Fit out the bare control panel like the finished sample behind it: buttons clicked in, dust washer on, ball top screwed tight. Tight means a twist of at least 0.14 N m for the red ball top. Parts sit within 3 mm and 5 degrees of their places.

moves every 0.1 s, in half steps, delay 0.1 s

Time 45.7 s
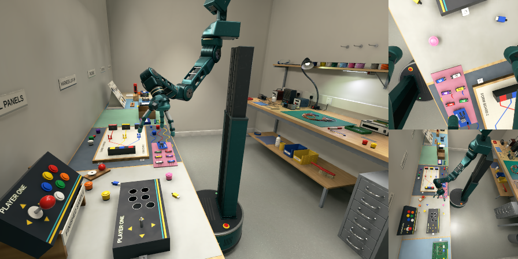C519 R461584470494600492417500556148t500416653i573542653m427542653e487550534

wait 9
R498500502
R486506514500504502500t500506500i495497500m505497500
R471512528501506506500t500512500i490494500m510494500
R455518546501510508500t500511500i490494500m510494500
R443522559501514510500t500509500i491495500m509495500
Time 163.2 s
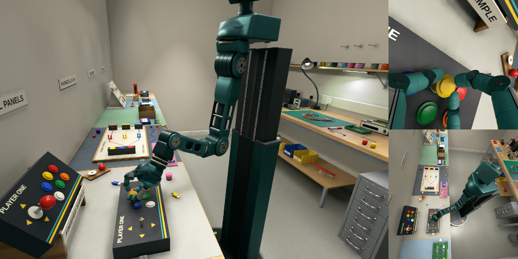C519 R445623407433573513480466592024t500475652i509505646m477513652e528594457

hold
hold
R500504500t500506498m507496498
R500508500t500499500m501500500
R500510500i501501500m499500500
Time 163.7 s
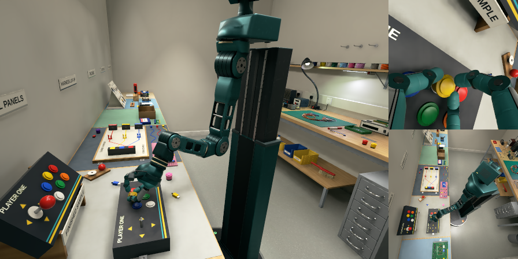C519 R445624407433573513480466592025t500475652i509505646m477514652e528594457

R500508500t500499499i502501500m499501499
Rt500499499i503502500m498501499
Rt500498500m498501500
Rt500495500i510506503m496502500
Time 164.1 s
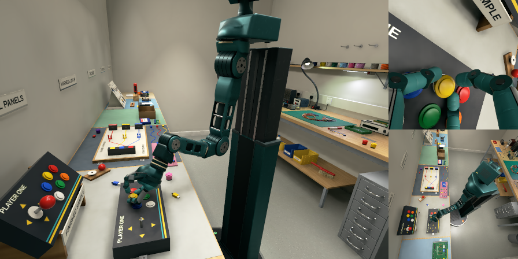C519 R445625407433573513480466592030t500473652i511507646m474515652e528594457

Rt500496501i512507505
Rt500496501i512507505m498501501
Rt500497501i508505503m498501501
R500498500t500501501i501500502m501500501
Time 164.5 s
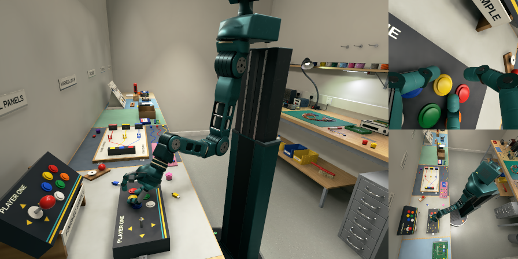C519 R445625407433573513480466592043t500470652i523514651m472516652e528594457

R498488500500500498500t500504500i498499501m504498500
R498476502500502496500
R498478502497504490500t500505500i496497500m505497500
R498486500496504484500t500504500i496497500m504498500
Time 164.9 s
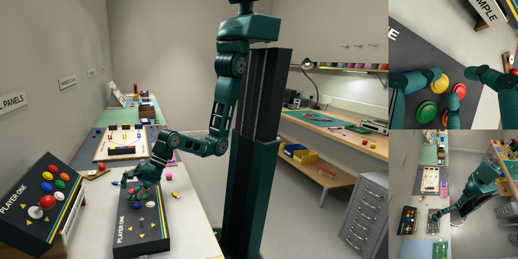C519 R445622407435575513480467592038t500473652i523513653m475514652e527594456

R498494500496504482500t500504500i496497500m504498500
R498498500496504482500t500505500i495497500m504498500
R498502500496504482500t500504500i495497500m504498500
R500506500496504482500t500504500i495497500m504498500
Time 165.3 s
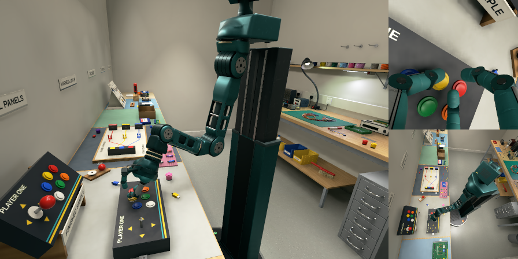C519 R445621407446583512479473594027t500479652i518510653m479512652e522593454

R502508500498504482500t500505500i495497500m504498500
R500508498496504484500i495497500m504498500
R502512500497502490500t500505500i495497500m504498500
R504514500499502494500t500505500i495497500m504497500
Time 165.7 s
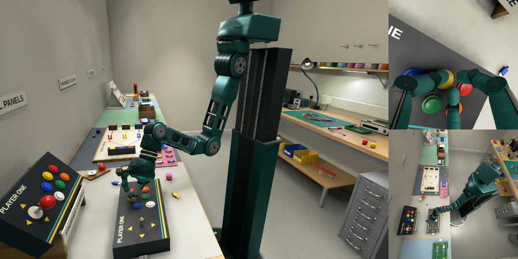C519 R445623407457589511479478595015t500484652i512507653m484509653e518592452

R504520500t500505500i495497500m504497500
R502526500500500500500t500505500i495497499m504497500
R502540500t500504500i495497499m504498500
R500550502t500503501m502499501
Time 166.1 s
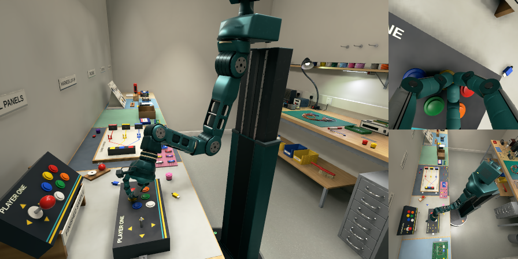C519 R446624406456589510479479596001t500492651i507504653m491505651e518592452

R501548506t500501502m501500502
Rt500501502
R499548508t500501502m501499502
hold
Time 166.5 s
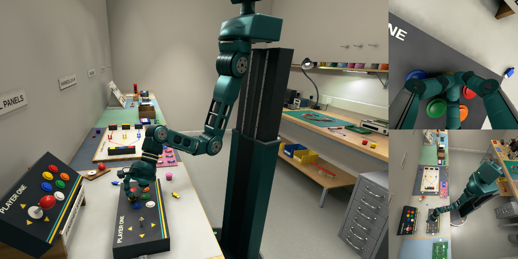C519 R446625406455589509479480596000t500495651i508504654m492504651e518592452

R499544508t500494501i502501498m498501501
R497522508t500486501i507504498m492505501
R497496508t500478501i511506499m485509502
R495482511t500471501i514508500m478513502
R488474514t500470500i516509500m473516501
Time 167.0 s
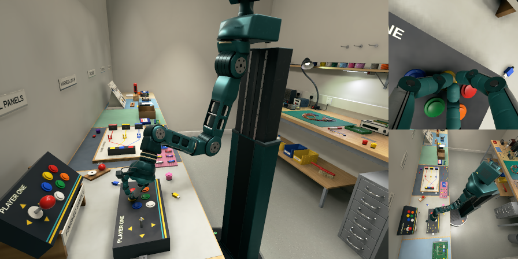C519 R445624407458590511479479595011t500486651i513508652m489507651e518592452

R469474528503506506500t500486500i514508500m485509500
R449476542507512511500t500497501m495503500
R432480552510516515500t500504501
R424482557510518515500
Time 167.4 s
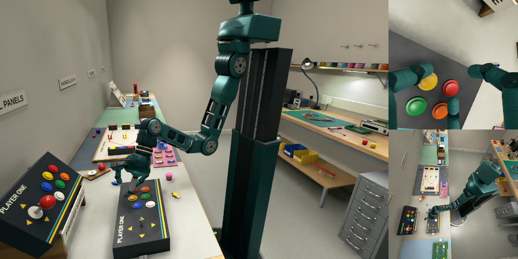C519 R439619413455588515484475596058t500460652i529517653m466520652e514591451

R425482559510518515500
R427482559510518517500
R427484559510518517500
R427486559510516517500
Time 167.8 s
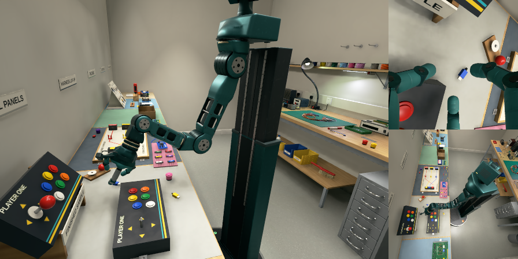C519 R422615426448581528500468595056t500464652i531518653m468519652e507589451

R425490559508516517500
R425496559508518515500
R425498559510518515500
R425504559510516517500
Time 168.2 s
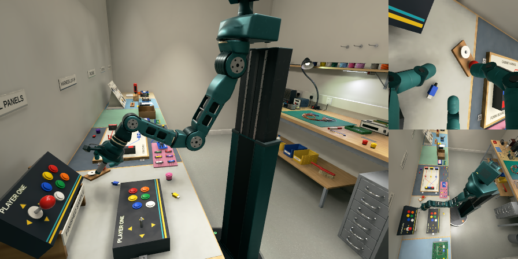C519 R405613439444572540517462591056t500464652i531518653m468519652e500586452

R425514559510516517500
R428524557508516515500
R441538545508516515500
R456550534508514513500
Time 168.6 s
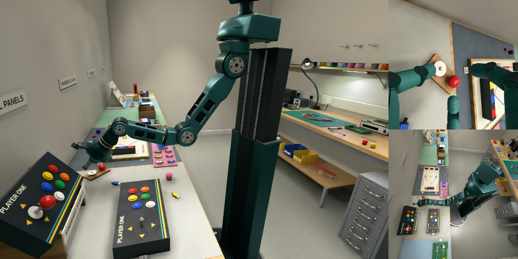C519 R389615453442562552533459585056t500464652i531518653m468519652e491581453

R476550519505510511500
R491540507503506508500
R500524498
R502508498500500502500
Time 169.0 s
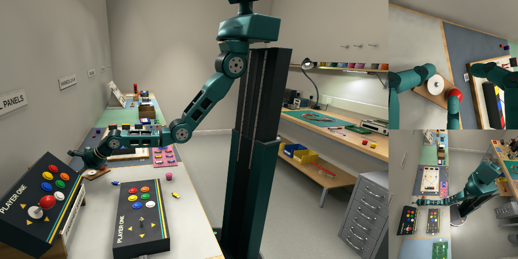C519 R382625458442555560543458580056t500464652i531518653m468519652e487578453

hold
R500500500
R500502502
R499514512
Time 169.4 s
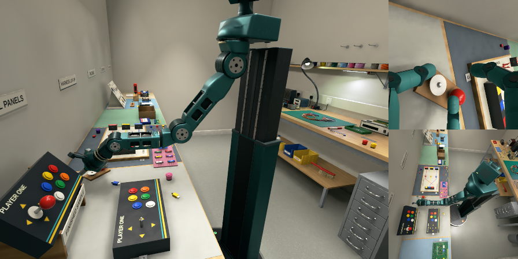C519 R382626458442555560544458580056t500464652i531518653m468519652e487578453

R499530522
R498536518
R499536510
R500524504
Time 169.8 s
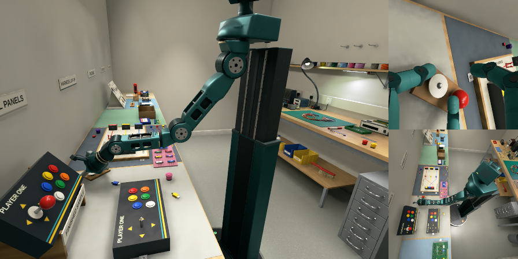C519 R382631461442555560544458580056t500464652i531518653m468519652e486578454

R500508500
R500500498500502500500
hold
hold
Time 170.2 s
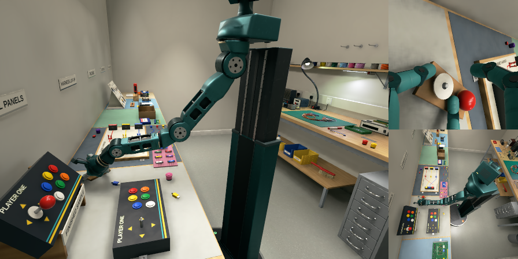C519 R382634462442555561544458579056t500464652i531518653m468519652e485577454

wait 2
Rt500502500i497498500m502499500
R500500500t500505500i495497500m504498500
Rm504498500
Rt500505500i495497500m504498500
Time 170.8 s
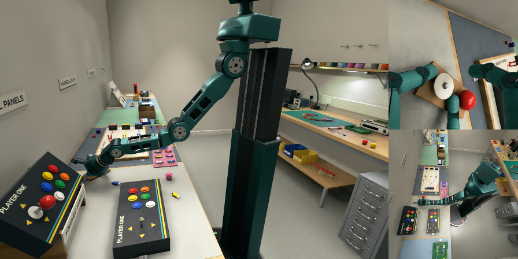C519 R382634462442555561544458579050t500467652i528516653m470517652e485577454

Rt500504500m504498500
Rt500504500m504498500
Rt500501500i498499499m502499500
Rt500501499i497498499m502499499
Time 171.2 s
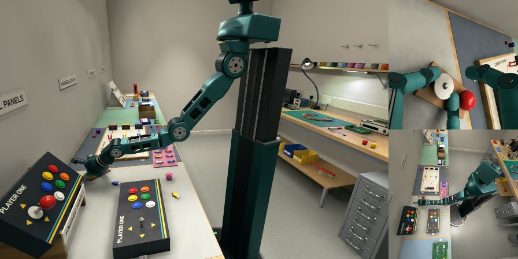C519 R382634462442555561544458579041t500472652i524514653m474515652e485577454

hold
Rt500502500
Rm501499500
hold
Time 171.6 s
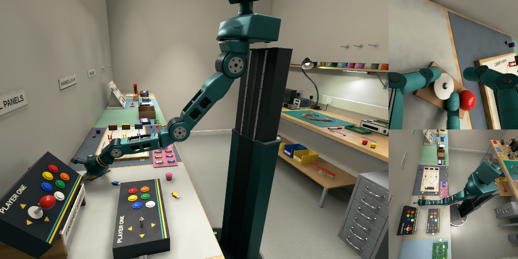C519 R382634462442555561544458579038t500472652i522512652m475515652e485577454

hold
R505482495500498500500m502499500
R513464488500494500500
R529460470500486500500i499499500
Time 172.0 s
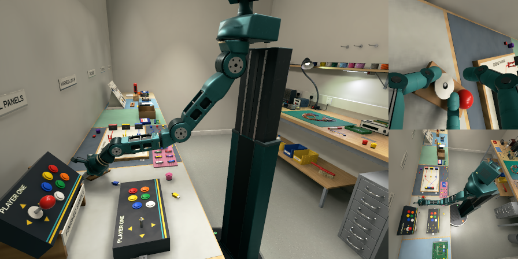C519 R383631461442555560543458580038t500472652i521512652m474515652e486578454

R547464452500474500500
R559466439500468500500
R565468434502464500500
R566472430502464500500
